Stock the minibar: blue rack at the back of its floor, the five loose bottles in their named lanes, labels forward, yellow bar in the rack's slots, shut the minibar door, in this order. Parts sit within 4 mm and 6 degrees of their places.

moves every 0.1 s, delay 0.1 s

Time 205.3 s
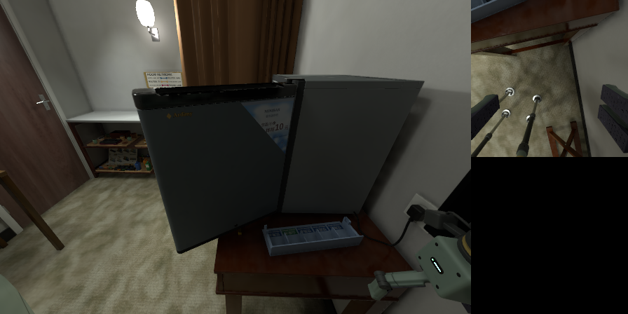C529 R577587284506599511597497475120e578560193

hold
R500497500
R500490500e500491500
R500483500e500483500
R500481500e500480500
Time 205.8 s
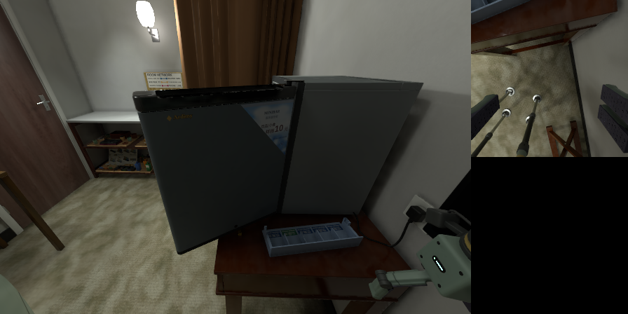C529 R577586284505599511597498475120e578560193

R500486500e500484499
R500493500
hold
hold
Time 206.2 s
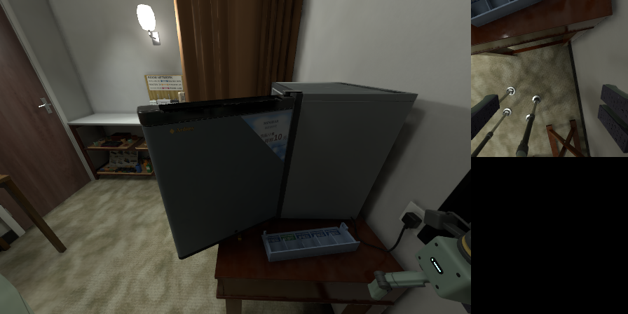C529 R577587284505599511597497475120e578559193

hold
hold
B498502497
B490507486
B478515471
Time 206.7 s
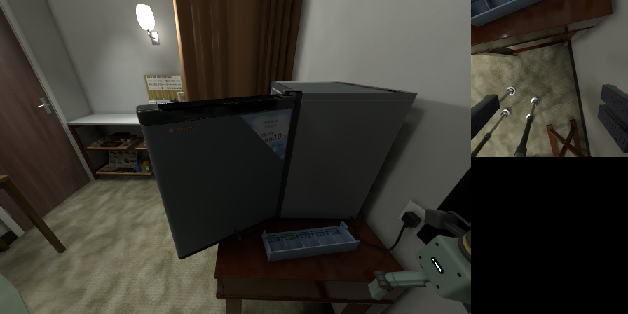C529 R577587283505599511597498475120e578559193

B468523456
B460529444
B454533436
B452535434
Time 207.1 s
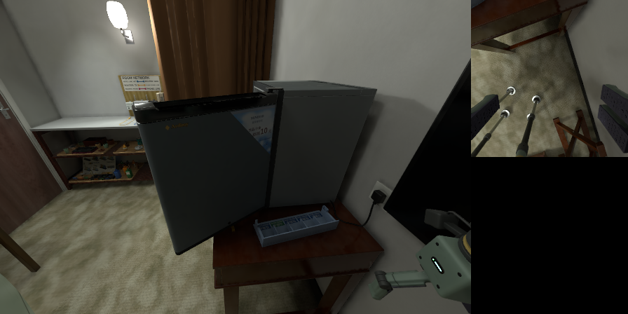C529 R577586283505599511597498475120e581559197

B454534436
B460530444
B467524454
B477517467
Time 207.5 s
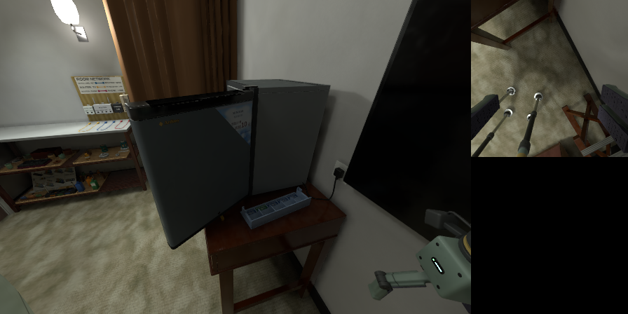C529 R577586284505599512597498475120e580560196

B488509483
hold
hold
hold
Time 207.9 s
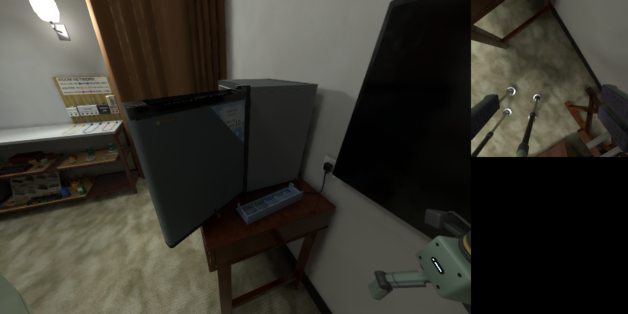C529 R577586284505599511597498475120e578559193

hold
hold
hold
R497495507503499502462
R494487517507498504500
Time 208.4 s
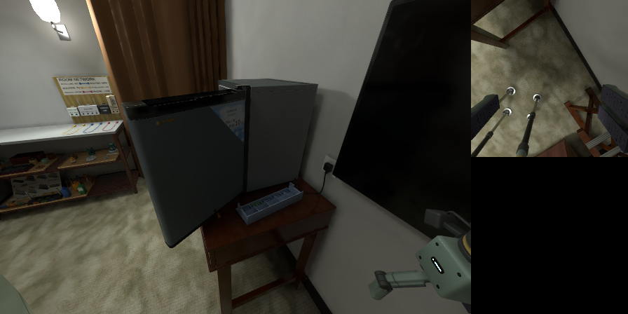C529 R576586284505599512597498475120e579560193

R489477531512496506500
R484469542517494509500
R481464549520493511500
R480461552521493511500
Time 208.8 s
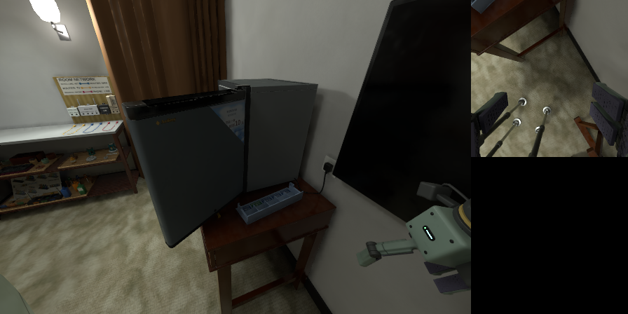C529 R572577296495596528598510481100e583560199

R480459553521493511500
R481460552521493511500
R481460553522493512500
R481459553522493512500
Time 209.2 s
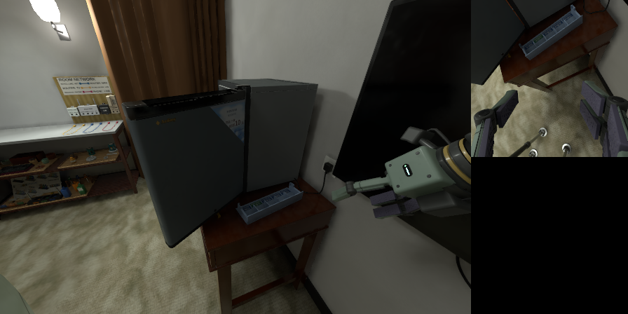C529 R563560319476581554596529498082e591562213

R482459553521493512500
R483460553522493513500
R485461553522494513500
R485461553521494513500
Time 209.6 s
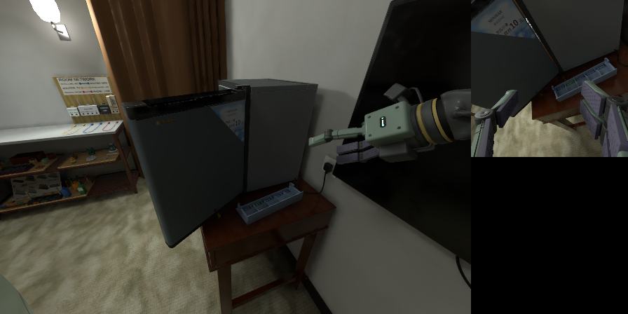C529 R555542342456555571588544520082e598567231

R485461553521494513500
R486461554522495513500
R487460554523496514500
R488460553523496514500
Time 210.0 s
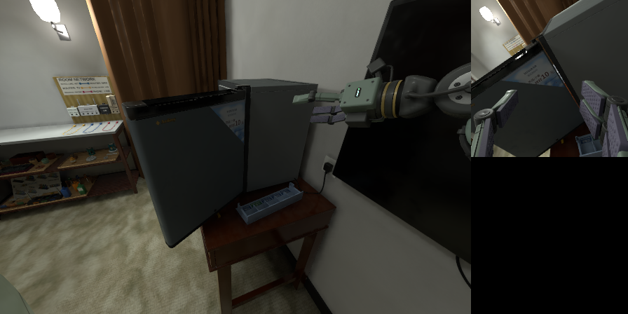C529 R549524366441521578575550543082e600573254

R490458552523497515500
R492457551522498515500
R494456549523499516500
R497456548523500518500
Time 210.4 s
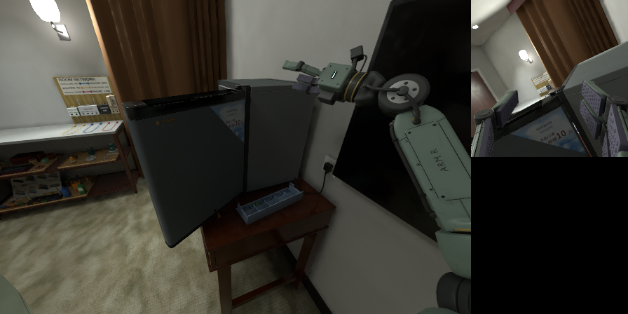C529 R544505388436482575561547564082e594582281

R502457549522502520500
R506461548521504522500
R510468542518506524500
R514474538516508525500
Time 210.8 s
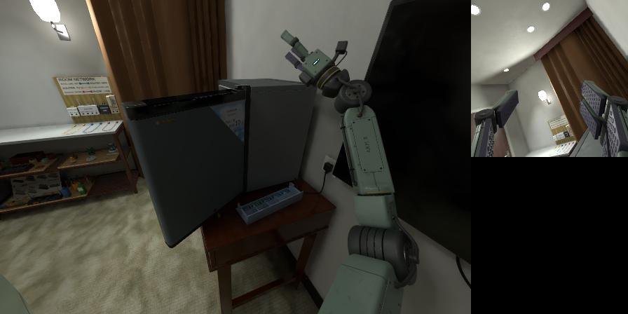C529 R545486409448442563549539578082e575589310

R520480529514509526500
R525486523511510527500
R530492518507511528500
R532498514503511529500
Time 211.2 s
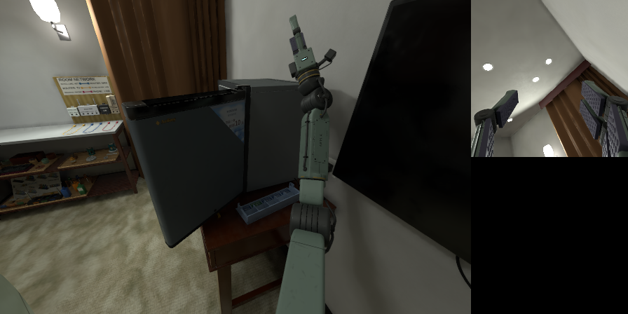C529 R553477422481417552544540581082e547592329

R532505509499511529500
R530511506496511528500
R528516502492510527500
R525521499488509526500
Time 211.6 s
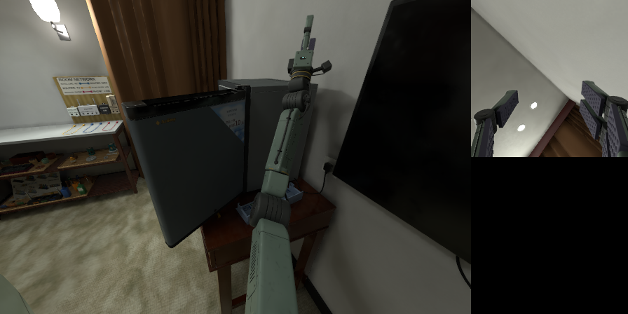C529 R566478427524418551535557574082e522591336

R523525494485508526500
R520528489484506525500
R518534485483506525500
R516539484482505525500
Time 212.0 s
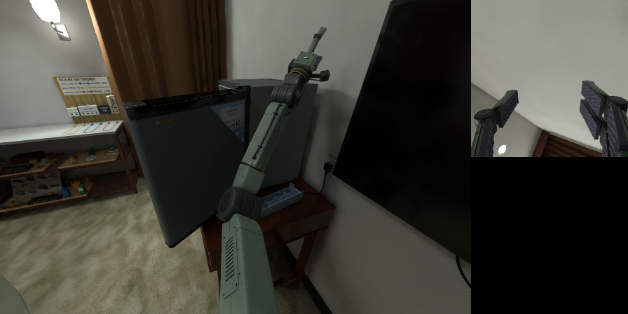C529 R575489425556445562516581557082e504587337

R511545485482504524500
R508550486481504523500e476484495
R503553488480504523500
R498555490480503522500
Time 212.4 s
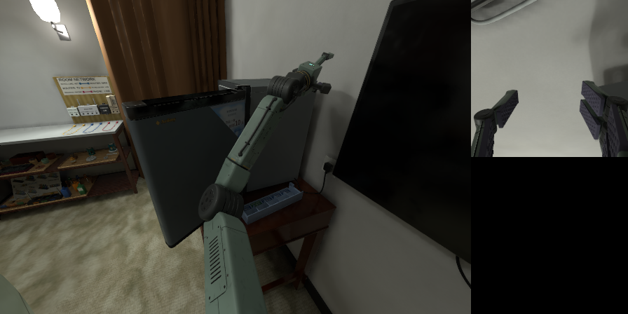C529 R580511419573493567484594528082e489581334

R494558491479502521500e489488496
R490561493478502521500e492485497
R486563492477502521500e495489497
R483565492477501521500e498492498
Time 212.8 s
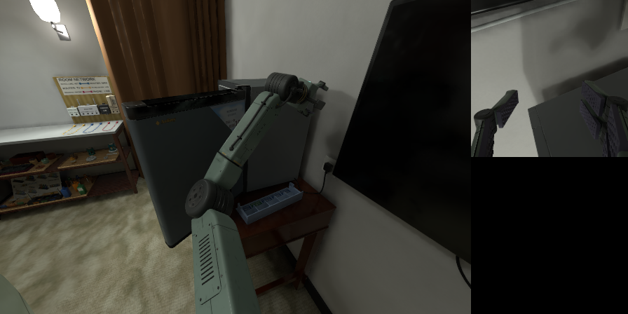C529 R578534415572531562458591504082e486578333

R482563492479501520500e500495499
R481563491479501519500e502497500
R479565491479500519500e504500501
R478564491480500519500e506501502
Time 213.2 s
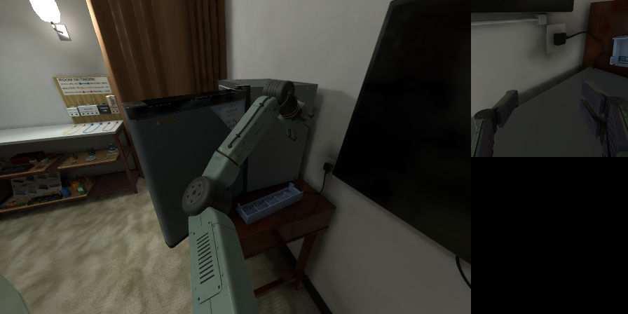C529 R570562412558568545434571477082e485576332

R477563491481500518500e507503503
R476564491481499518500
R475563491482499518500
R475562491482500518500
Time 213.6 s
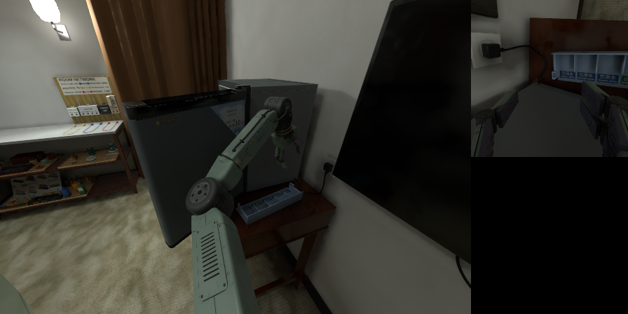C529 R560591408536591522418542460082e487579333

R476558491483499516500e512508504
R478554492485499515500
R482540494489499512500e511505503
R490524496493500507500e507498502
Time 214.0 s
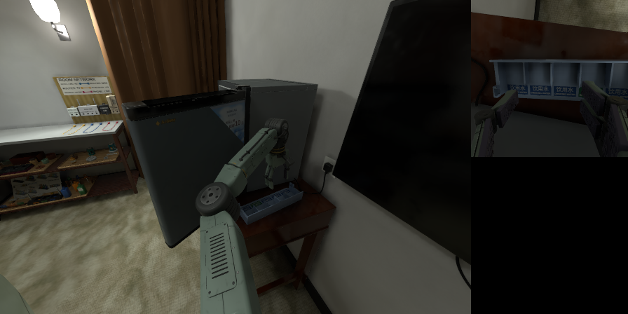C529 R549617404512599498412509453082e492584335

R495510498496500503500e504494501
R498502500499500501500e501496500
Re500500500
hold
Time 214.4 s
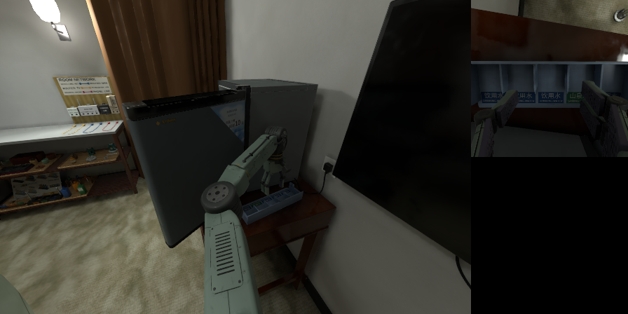C529 R546623403505599490412500452082e494583335

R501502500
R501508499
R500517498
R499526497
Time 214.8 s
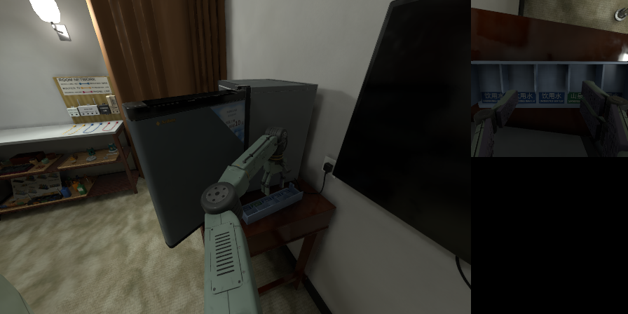C529 R546625403505599491412500453082e494584335

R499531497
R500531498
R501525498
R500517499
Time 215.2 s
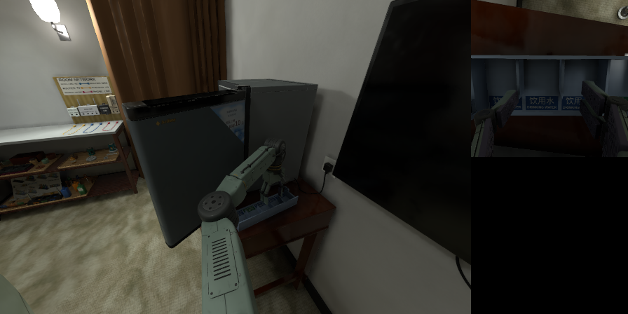C529 R546638401505599491412500452082e491592335

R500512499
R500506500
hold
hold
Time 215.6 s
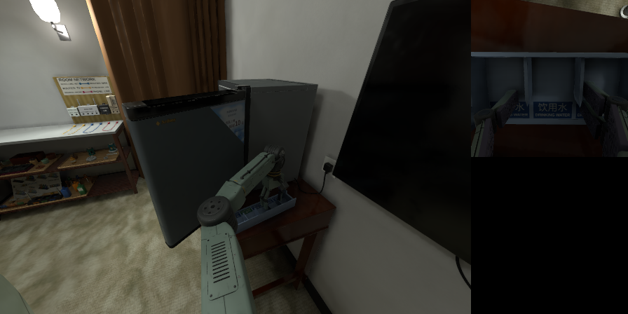C529 R546643401505599491412500452082e490595334

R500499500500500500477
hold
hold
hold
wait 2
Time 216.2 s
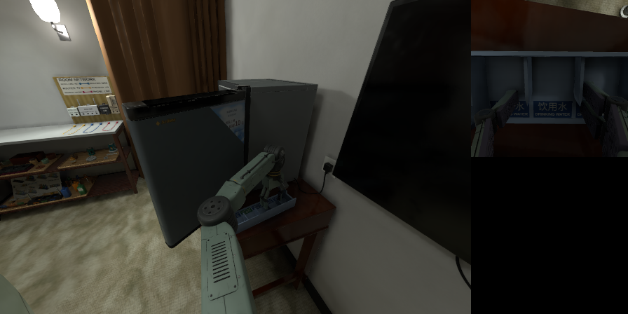C529 R546643401505599491412500452080e491595334

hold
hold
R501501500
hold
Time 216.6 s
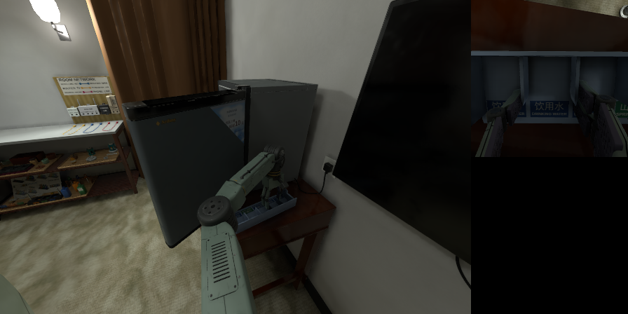C529 R546643401505599491412500452066e491595334

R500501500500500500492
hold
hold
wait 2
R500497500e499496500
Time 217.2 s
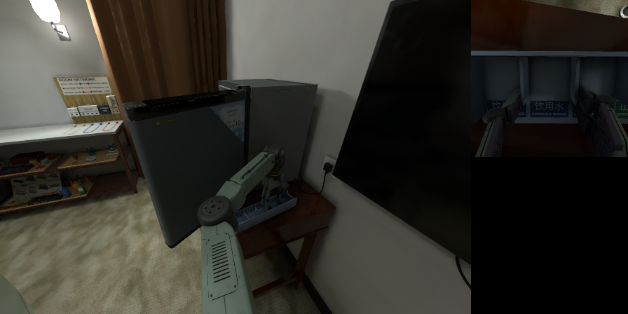C529 R546643401505599491412500452066e491595334

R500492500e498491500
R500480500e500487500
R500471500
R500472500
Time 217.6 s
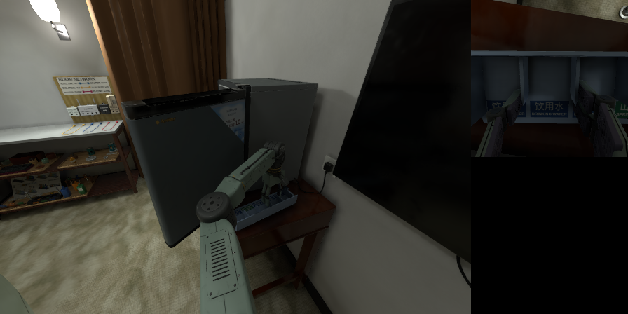C529 R546637401506599491412501452065e490592334

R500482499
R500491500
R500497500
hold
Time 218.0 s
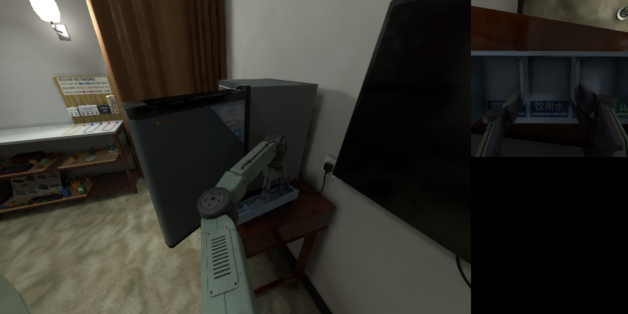C529 R546630401505599491412500452065e491588335

hold
R503497492500503501500
R509494483499508501500e493499498
R517492469499514500500
R524491455499518500500
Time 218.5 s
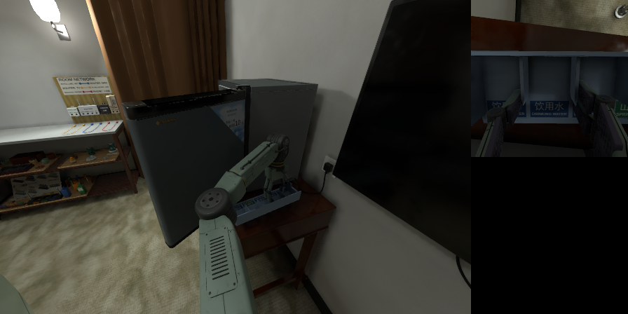C529 R549629396504599491408500460065e488588334

R527491446499521501500e486475495
R529491442498523501500e488459494
R527492441498522501500e497474497
R528493440498522500500e503491500
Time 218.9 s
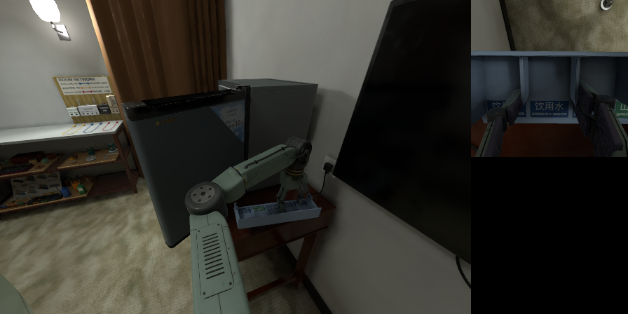C529 R559626375501600490401500487065e484580332

R527493441498522500500e508495502
R527492440498523501500e512482501
R528492440498523501500e515478501
R528493439499522501500e520486503
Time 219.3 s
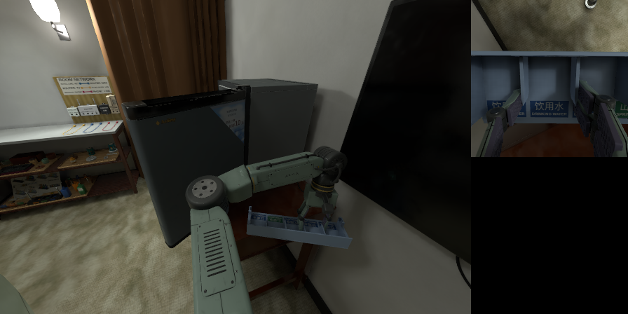C529 R571623349497599489402500521065e486575332

R526493440499522500500e525496505
R526493438499522500500e530496505
R526493438499522501500e535495505
R525494439499522501500e541493503
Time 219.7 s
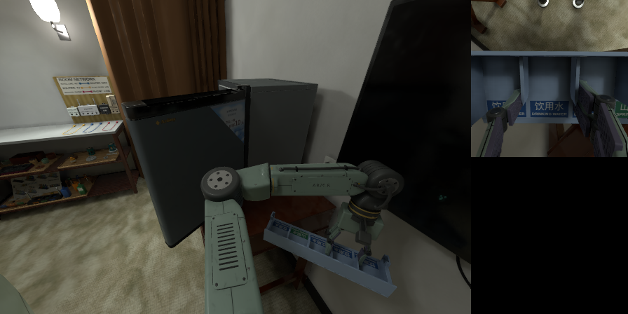C529 R583620323494599490414500552065e497570334

R524494440499522500500
R523493440499521500500
R523493438500522500500
R522494438500522500500e554491491
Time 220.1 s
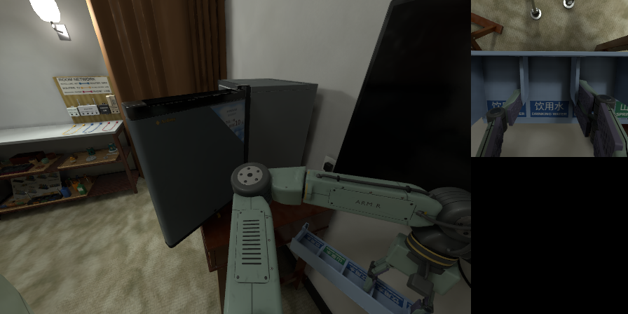C529 R593618296490599492436500577065e516568335

R521494439500522499500e554491487
R521493438499522499500e557493482
R520494441499521499500e555494478
R518495446500521499500
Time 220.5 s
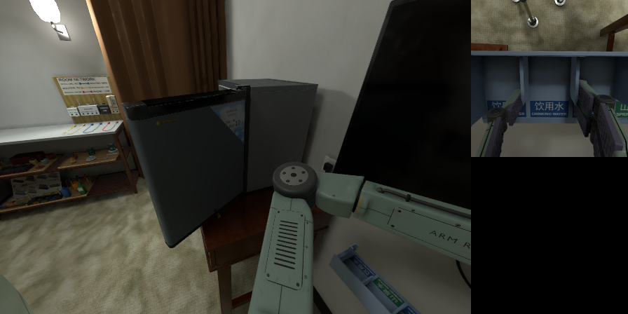C529 R602616269489599496466500594065e540565329

R512496461500516500500
R508497476500510500500
R504498490
R501499497500501500500
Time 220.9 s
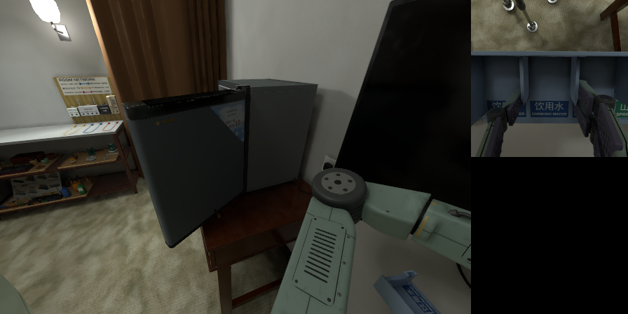C529 R608614250489599499491500600065e558564320

R500499501500500500500
hold
R500499500501500500500
B500501499
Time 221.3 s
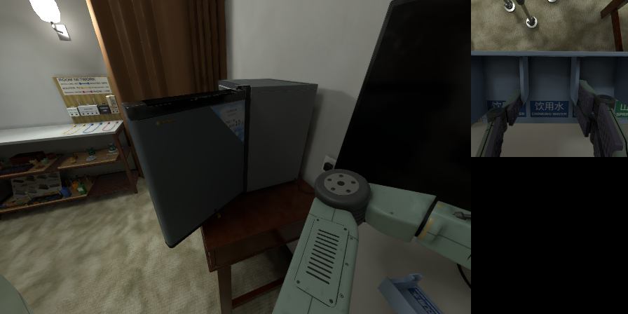C529 R608614250489599498491501600065e558564320

B499504496
B497507492
B495511489
B493514486
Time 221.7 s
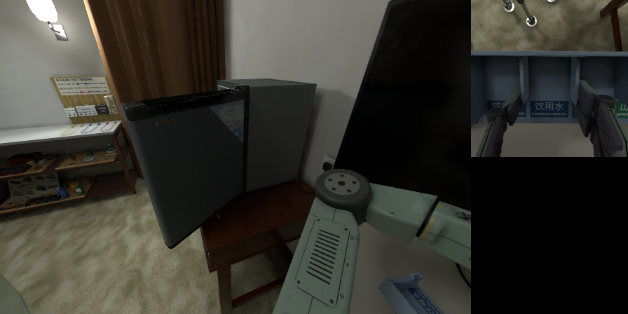C529 R608614250489599499491500600065e558564320

R500499500501500500500 B492516483
B491519481
B490522478
B489525474
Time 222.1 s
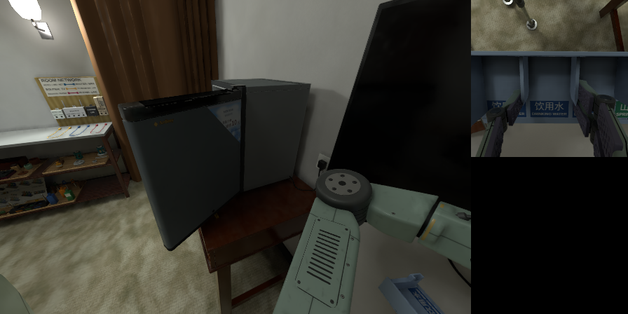C529 R608614250489599499491500600065e557563319

B488527472
B487529470
B486531468
B485534465
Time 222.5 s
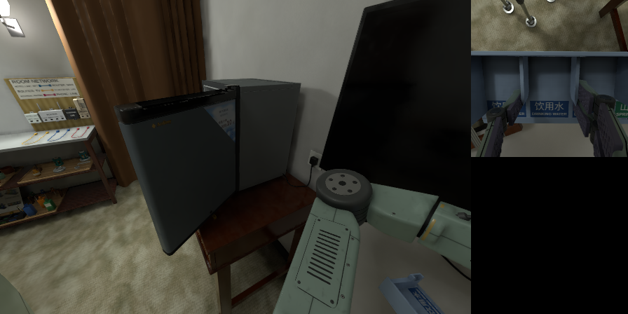C529 R608614250489599499491500600065e558563320

B484536463
B483538461
B483539460
B482541458
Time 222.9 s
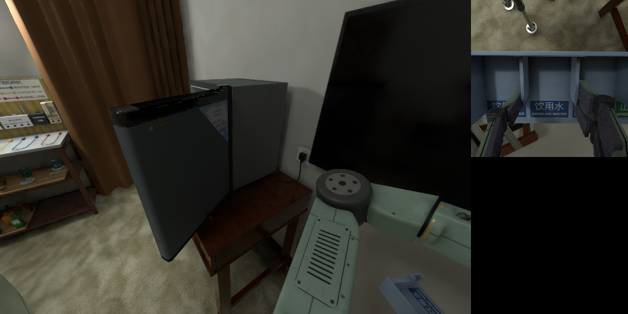C529 R608614250489599499491500600065e558563320

B481542457
B481542457
B481544455
B481546453
